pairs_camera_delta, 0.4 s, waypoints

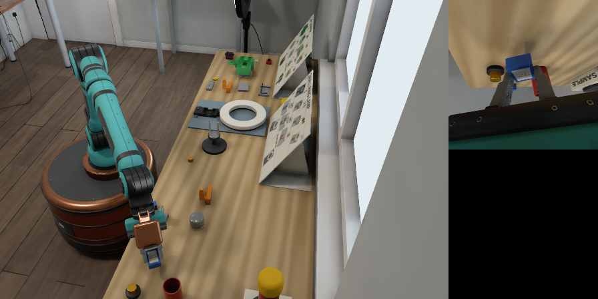R -209 311 1119, 19 98 11, 95 -21 24, 35. Camera 1029, 0 -76 -65

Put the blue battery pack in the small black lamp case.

position x=-4 y=-128 z=+81 rotation rx=+0.0 ry=-8.2 rz=-7.4 grip=-35
